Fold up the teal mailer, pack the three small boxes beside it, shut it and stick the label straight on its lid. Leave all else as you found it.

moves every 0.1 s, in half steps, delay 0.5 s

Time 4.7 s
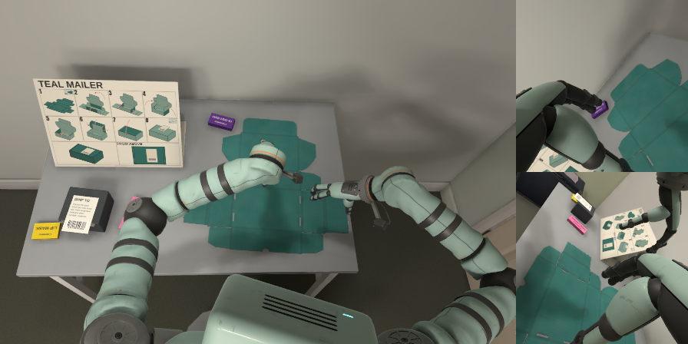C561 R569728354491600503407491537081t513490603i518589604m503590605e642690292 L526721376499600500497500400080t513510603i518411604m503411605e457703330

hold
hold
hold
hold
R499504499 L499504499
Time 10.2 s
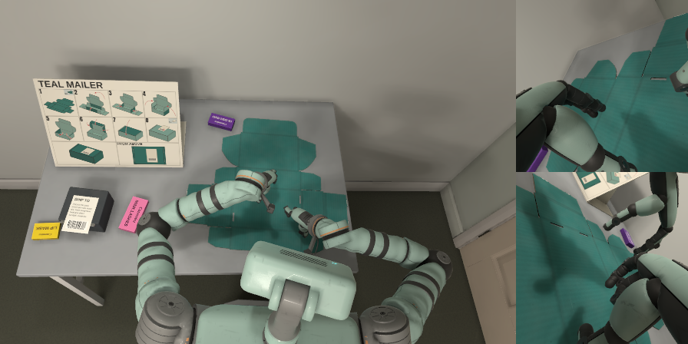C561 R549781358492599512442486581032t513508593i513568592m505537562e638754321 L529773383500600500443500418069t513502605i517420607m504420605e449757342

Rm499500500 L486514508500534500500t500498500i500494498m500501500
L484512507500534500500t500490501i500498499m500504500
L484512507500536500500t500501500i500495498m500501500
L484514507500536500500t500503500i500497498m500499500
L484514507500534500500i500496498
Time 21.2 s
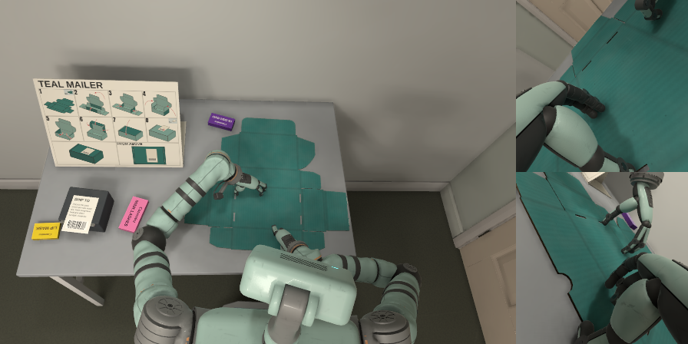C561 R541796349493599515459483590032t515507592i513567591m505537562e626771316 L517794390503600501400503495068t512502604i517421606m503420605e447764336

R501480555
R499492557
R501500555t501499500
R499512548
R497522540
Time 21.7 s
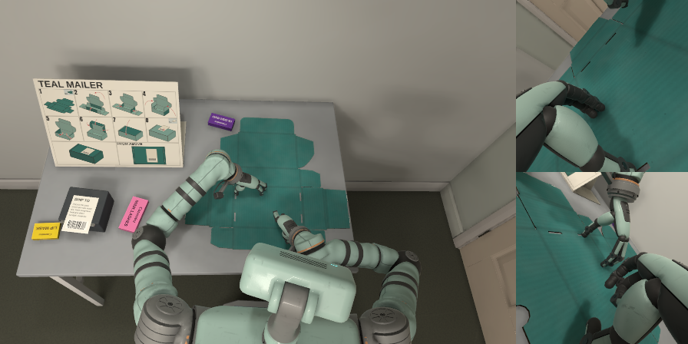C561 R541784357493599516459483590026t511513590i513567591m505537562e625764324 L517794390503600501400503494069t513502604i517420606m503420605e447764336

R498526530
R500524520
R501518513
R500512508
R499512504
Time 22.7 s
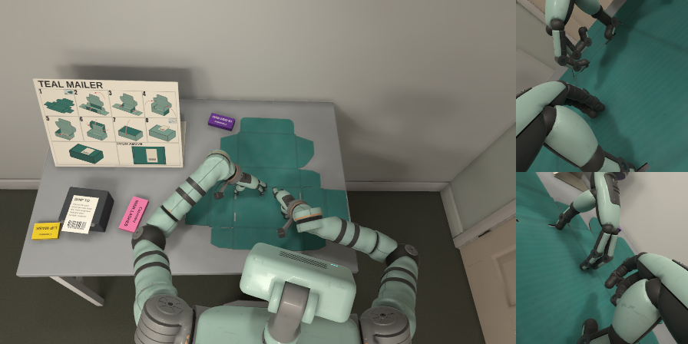C561 R541789378493598516459483590028t513511590i513567591m505537562e623762327 L517794390503600501400503494069t513502604i517420606m502420605e447764336

R500496480
R502496459e510504490
R502494439e513508485
R504494424500498500500e513514479
R504496415
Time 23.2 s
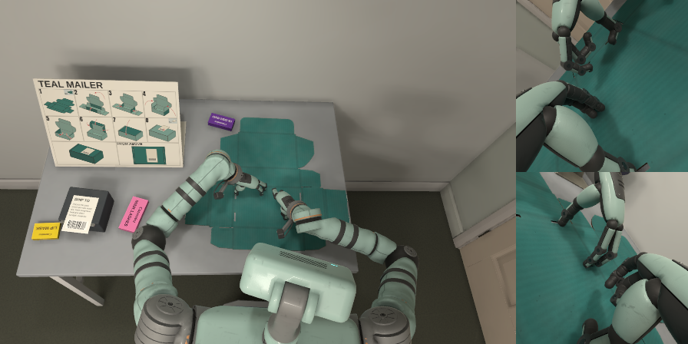C561 R541791378493598516460483590028t513511590i513567591m505537562e623763326 L517794390503600501400503494069t513502604i517420606m502420605e447764336

R504500415499498499500
R501512429
R501526446
R500530466
R500526483
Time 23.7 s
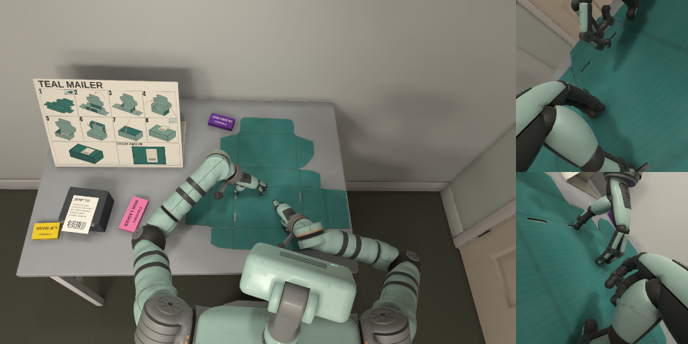C561 R541790365493598517459482589028t513511590i513567591m505537562e626765322 L517794390503600501400503494069t513502604i517420606m502420605e447764336

R500520494499498501500
R500514503
hold
hold
hold
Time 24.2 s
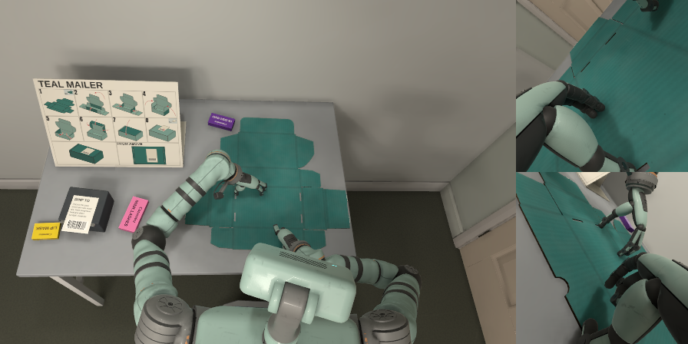C561 R542795348493598516458482589028t513511590i513567591m505537562e627773314 L517794390503600501400503494069t513502604i517420606m502420605e447764336

R500506511
R500504517
R500504520t499500500
R500504517e503490509
R500504514
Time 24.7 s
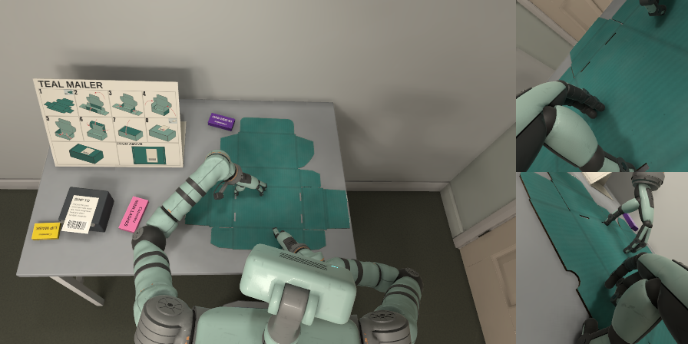C561 R542797347493599515458483589028t513511590i513567591m505537562e628773313 L517794390503600501400503494069t512502604i517420606m502420605e447764336

hold
R498504513t497503500
R500500511t496504499
R498490510t496505499
R498474513t495506499
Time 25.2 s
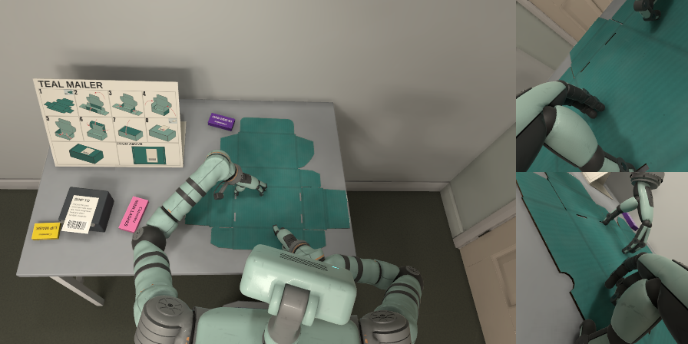C561 R542797349493599515457483589031t515509591i513567591m505537562e628772314 L517794390503600501400503494069t512502604i517420606m502419605e447764336

R498456518t496507498
R497448525t496508497
R495450535t498505498
R497456542t502499500
R498468549
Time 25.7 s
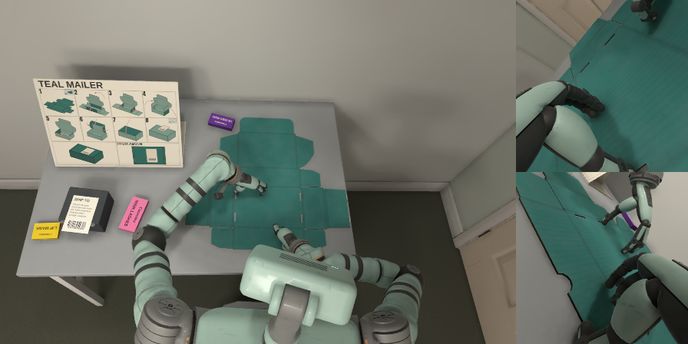C561 R542796350493599515458483589032t514507592i513567591m505537562e628771315 L517794390503600501400503495069t512502604i517420606m502419605e447764336

R499480554t502497501
R499492557
R498500555
R498512547
R497520540
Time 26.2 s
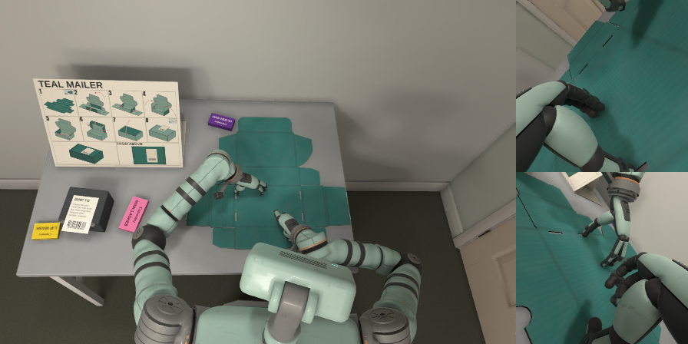C561 R541784358493598516458483589025t511514590i513567591m505537562e626765323 L517794390503600501400503495069t512501604i517420605m502419604e447764336

R497524528e494500503
R500524520
R501518513
R500512508
R499512504
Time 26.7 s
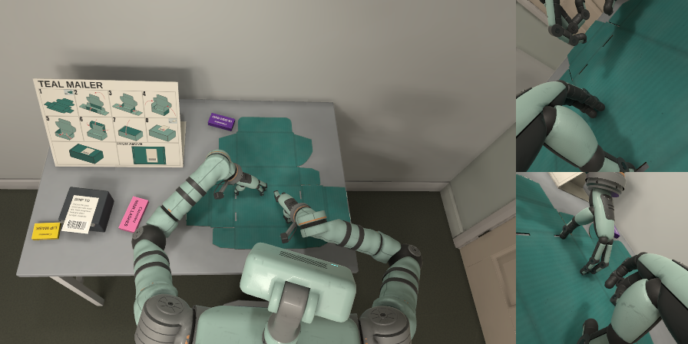C561 R541783373493599515458483589028t513511591i513567591m505537562e624761327 L517794390503600501400503494069t512501604i517420605m502419604e447764336

R500512500
R499508499
hold
hold
hold
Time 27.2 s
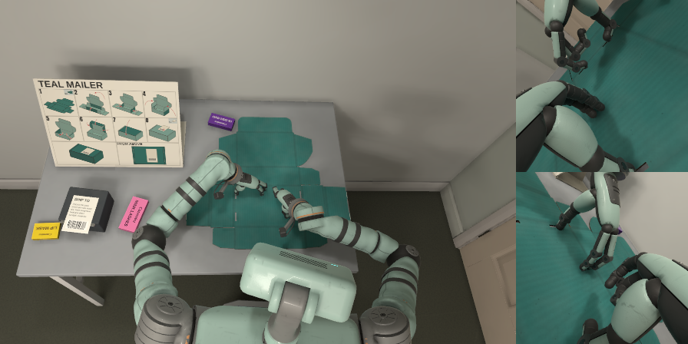C561 R541789378492598516458483589028t513511591i513567591m505537562e624762326 L517794390503600501400503494069t512501604i517420605m502419604e447764336

R497496480 L499520496
R496494459500498500500 L499524496
R495492441500494500500 L496526496
R492492426500492500500 L496528496
R491494419499492499500
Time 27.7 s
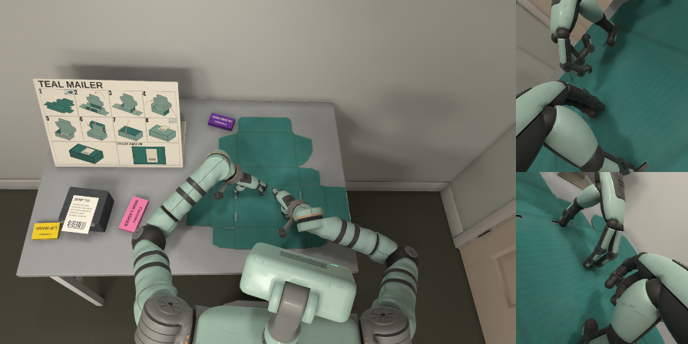C561 R541791379492598516458483589028t513511591i513567591m505537562e623763326 L517794390503600501400503494069t512501604i517420605m502419604e447764336

R492500418499494499500
R494512431500494500500e503520477
R495524446
R498528466
R499526482
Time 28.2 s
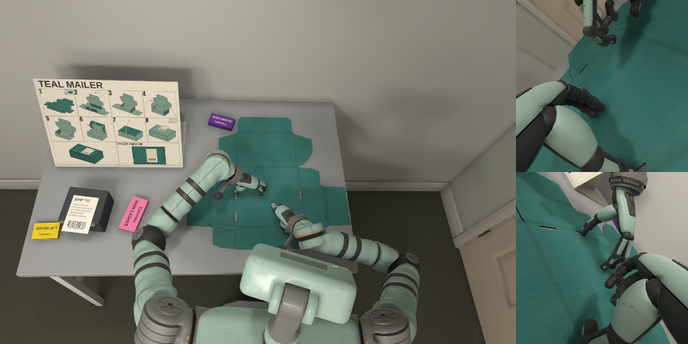C561 R539789363492598516454482587028t513511591i513567591m505537562e625766322 L517795390503600501400503494070t512502604i517420605m502419604e447764336

R499520496
R500514503
hold
hold
Rt499499500
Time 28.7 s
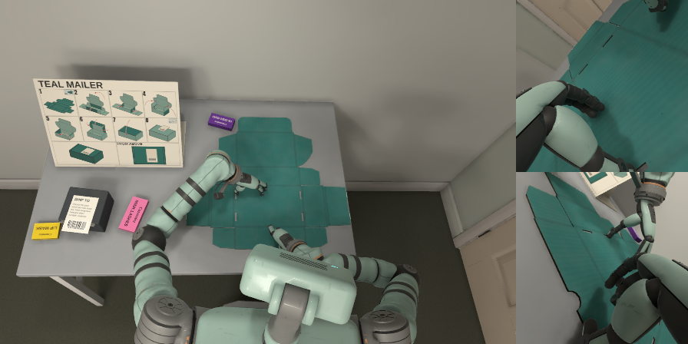C561 R538795348491598516451482585028t513511591i513567591m505537562e626772315 L517795390503600501400503494070t512502604i517420605m502419604e447764336

hold
R499502504
R500502508t500499500
R500502514
R500502517500500500500
R498502516
R500500511
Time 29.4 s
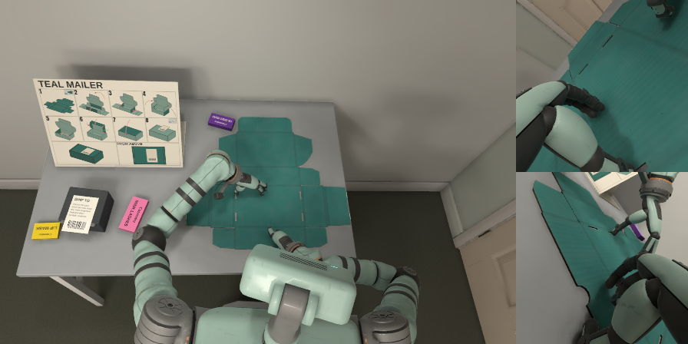C561 R538797348492598515451482585028t513511591i513567591m505537562e626773314 L517795390503600501400503494070t512502604i517420605m502419604e447764336

R498500510
Rt498502499
Rt498504499
hold
Rt497505499
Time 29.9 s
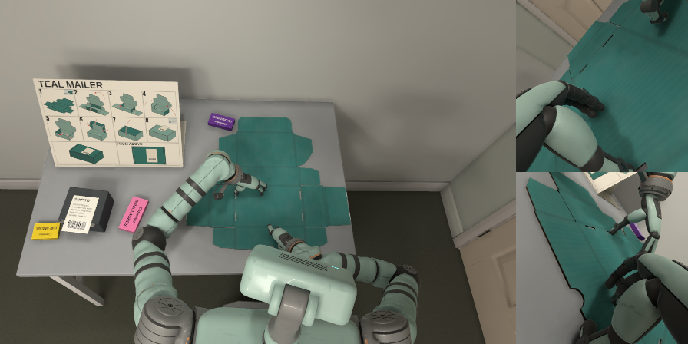C561 R538797350492599515451483585030t514509591i513567591m505537562e626772315 L517795390503600501400503494070t511502604i517420605m502419604e447764336

R499500507
R500496508 L497528497
R498492510t497505498
R498484510t496506498
R498478513t496506497
R498474516t495507497
R498472518t495507496e498480521
R497480517t495508496
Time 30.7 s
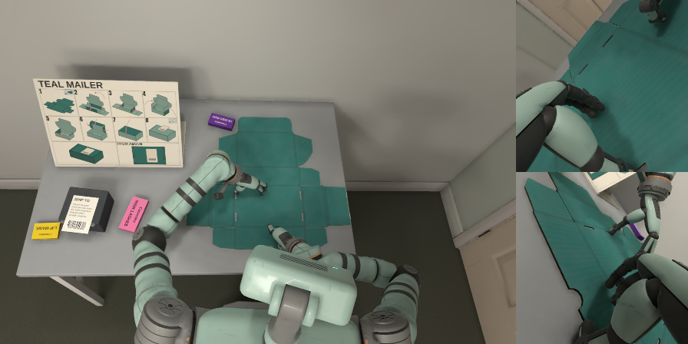C561 R538796350492599515451483585031t515509592i513567591m505537562e626772315 L517795390503600501400503494069t511502604i517420605m502419604e447764336

Rt500501499
Rt502496501
hold
R501498504t502494502i500503501 L496526496
R512494521t502491507i500508507 L496518496
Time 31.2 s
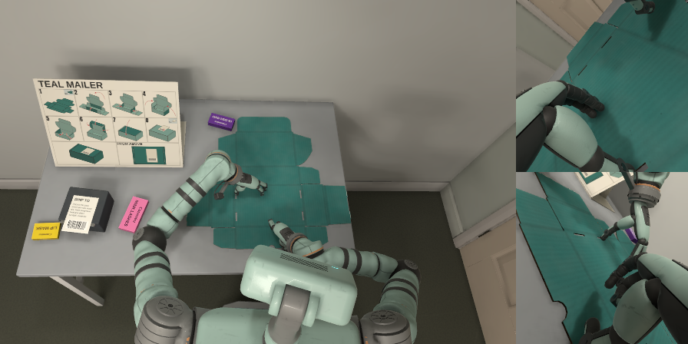C561 R538790352492598515451482585025t511515589i513567591m505537562e625770318 L517795390503600501400503494070t512502604i517420605m502419604e447764336

R524490541501498501500t501488511i500513513 L496508496
R535486558t501489512 L497496497
R543484570501498501500t500494507 L499486496
R547482574504498501500t499498503 L499472496t501501500
R549480575t499499501 L496462499500498500500t501502500i501499500m500500499
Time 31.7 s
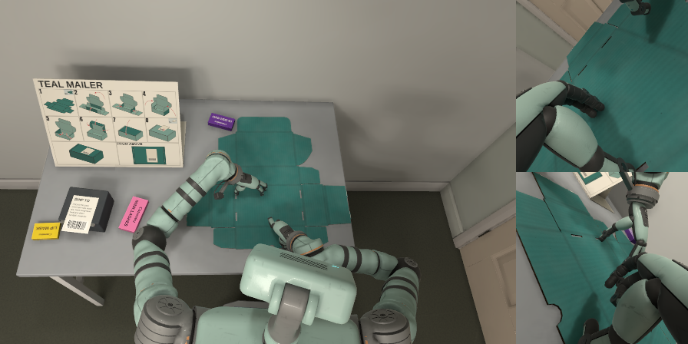C561 R538790354491598515451483585030t513511591i513569592m505537562e625769319 L517794390503600501400503494070t512502604i517419605m502419604e447764336

R547482574504498501500 L476466512501488493500m500499500
R529488547 L472482514501488493500t500501500
L487496504
hold
hold
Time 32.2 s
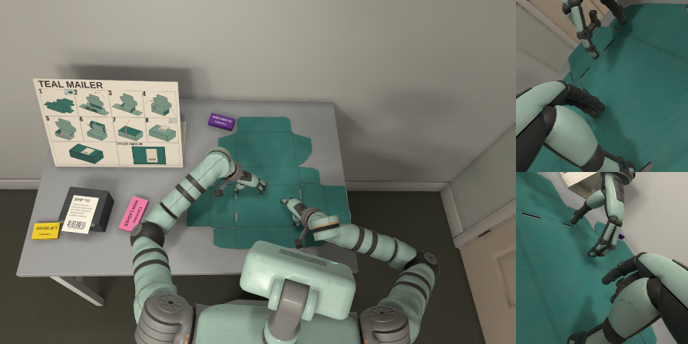C561 R549786372490598517449480584047t513499604i513581605m505537562e634759320 L516790390502600500400502495068t512501605i517420606m504420606e446762337

R511492511 L489490506501494496500
R522486531501500501500 L474484514503486492500
R532484553 L457480525503478489500
R543484570501498501500 L443478533503472486500
R549488578503498503500 L439486535506470483500
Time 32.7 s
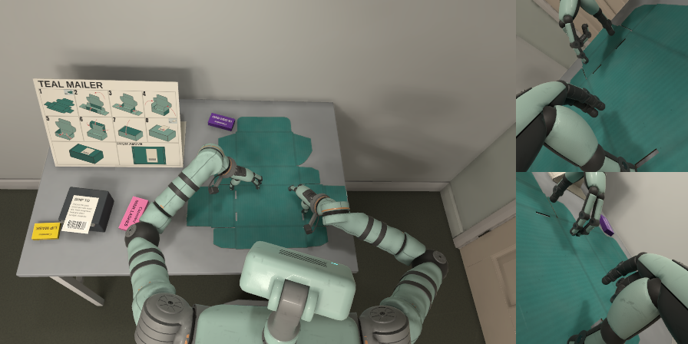C561 R555784381489598518449479583048t513498604i513581605m505537562e638754320 L513787392505600501401505489071t513502604i518419606m504419606e443761337

R549492578504498501500 L439498532507470485500
R547504571504498501500 L447510523504474487500
R543516561 L457516517503480489500
R533520548503500500500 L476510507503488494500
R524518533503500500500 L493502501
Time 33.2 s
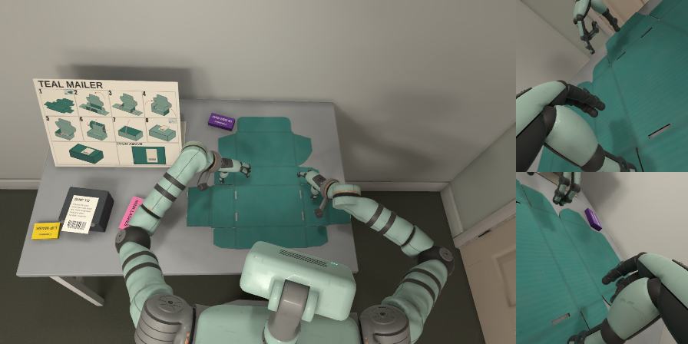C561 R563781395488597519448477582048t513498604i513581605m505537562e640749321 L503783400515599505406516471071t513502604i518419606m504419606e437761334

R513510516
L500498497500500500500
R500498497
L500498497
hold
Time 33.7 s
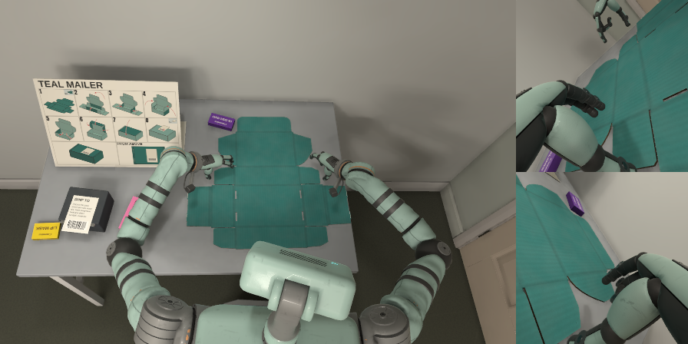C561 R575785412486597521447475581048t513498604i513581605m505537562e638746325 L492785405522597512415526455071t513502604i518419606m504419606e431765327

hold
R499496496 L503496497
hold
hold
hold
R500510497 L501510499
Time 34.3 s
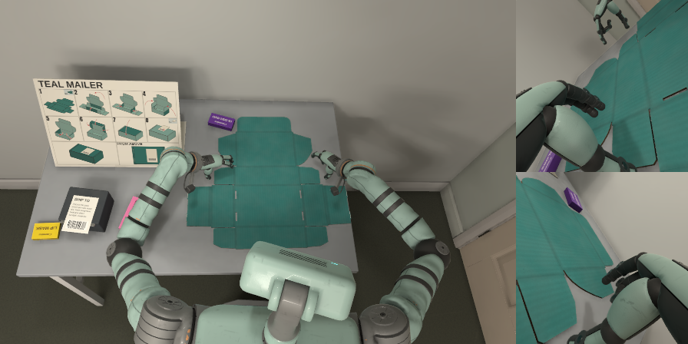C561 R576786414486597521447475581048t513498604i513581605m505537562e637747325 L492786405522597512415526454071t513502604i518419606m504419606e431765327

R501522499 L503522500
R501524499 L501524499
R500520497 L501520499
R500512497 L500514497
R499508496 L500508497
R492502489 L507502490
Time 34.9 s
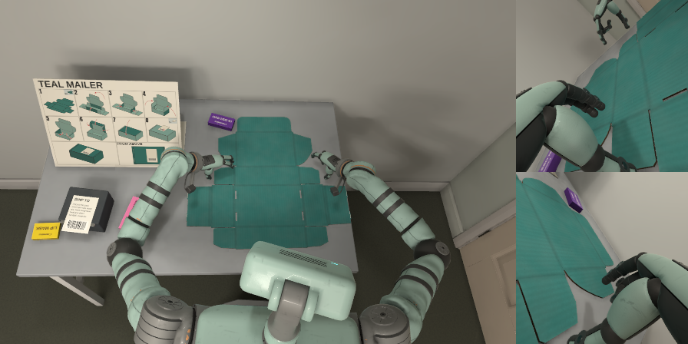C561 R576787413486597522447475581048t513498604i513581605m505537562e637747325 L493787405523597512415526455071t513502604i518419606m504419606e432766326

R489498483 L514498483
R499500482 L516498485
R511500483 L517498486
R520498480 L523498480
R527498476 L527498476
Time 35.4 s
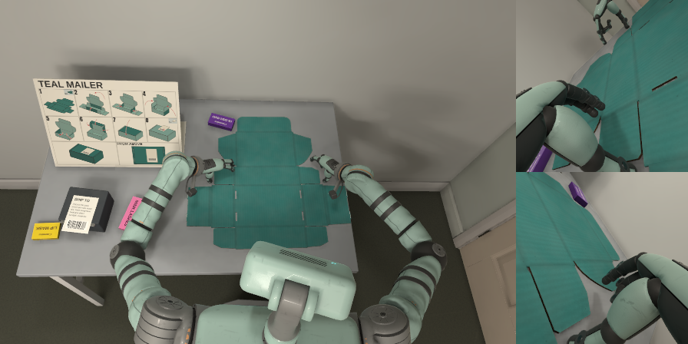C561 R576792413486597522447474581048t513498604i513581605m505537562e636750324 L493792405523597512415526455071t513502604i518419606m504419606e433768325

R534498472t501498499 L534498472t503498501
R537498466t501497499 L537498469e514518492
R540498464 L540498466
R543498464 L543498464t503498500
R543498464t500498500 L546498464t503498500
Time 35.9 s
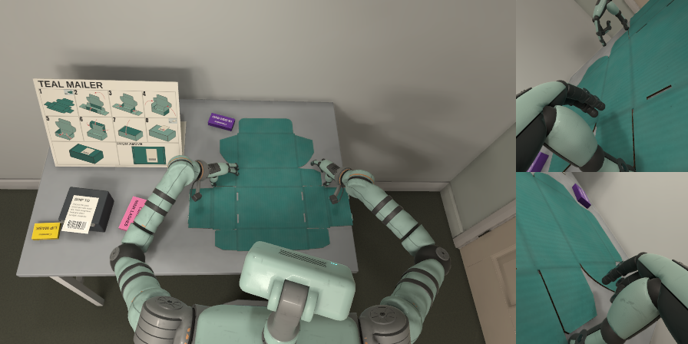C561 R577792409487597521447475581047t512499604i513581605m505537562e639750321 L497792401522597512415525455072t511503604i518419606m504419606e433770324

R541498462 L544498465t503498500
R540498464 L540498466
R537498466 L537498469
R533500471 L534498472t502498501
R529498475t501500500 L529498475
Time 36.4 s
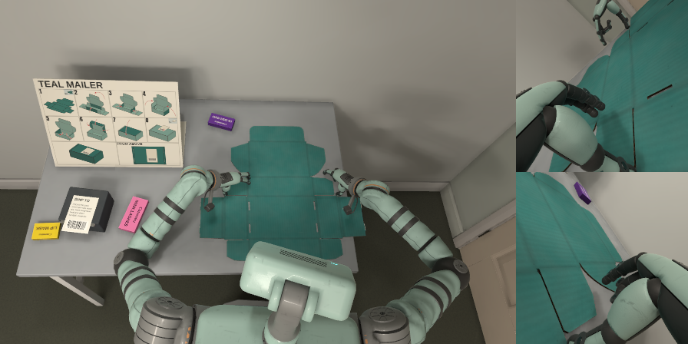C561 R588792400486597522447474581049t513498603i513581605m505537562e648747312 L508792393522597512415525455071t512503605i518419606m504419606e435773322

R521498479 L523498480
R514498486 L516498485t502497500
R507498493 L509498492500500497500
R501498496t501501500
hold
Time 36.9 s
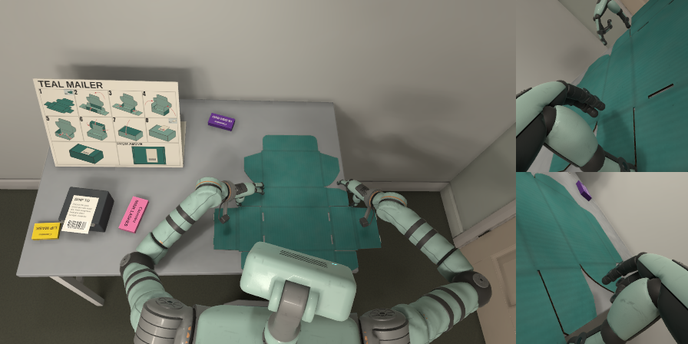C561 R598792391486597522447474581050t512497604i513581605m505537562e655741302 L519792384522597512415525455071t513503604i518419606m504419606e439776320

hold
R500486500t501502499i500497497 L497488500
R499474499t500506494i499491490 L494480503500502500500
R483472477501502501500t500512487i500488487 L491478506499512507500t500499500
R464474452501506501500t500511488 L491480508497522514500t499501500
